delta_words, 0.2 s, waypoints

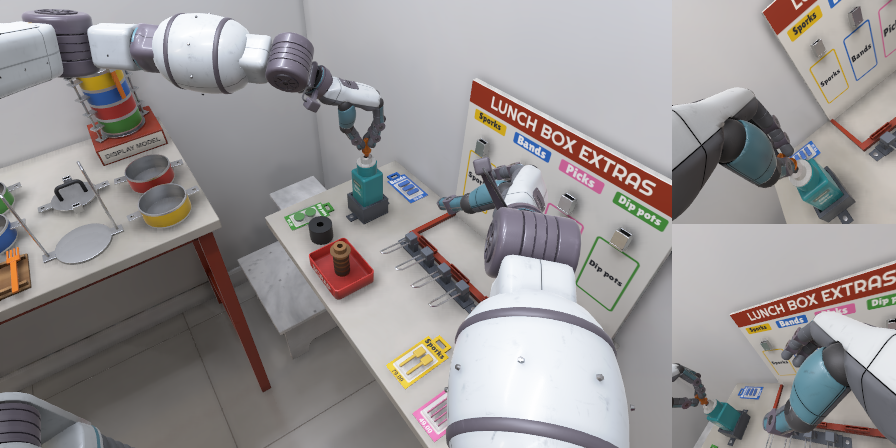R 187 492 562, -42 57 71, 86 0 51, 84, tips 21 6 153, 30 110 155, 6 110 155. L 23 577 853, 10 99 7, -93 12 -35, 2, tips 22 -47 153, 30 -69 154, 6 -68 154. Base. Camera 1576, -5 70 71, 100 7 0

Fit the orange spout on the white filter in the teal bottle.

R right 0 open 1t500500500i500500500m500500500 L down 4 tipaway 0 close 2t501493498i499504499m500502499 B500500500
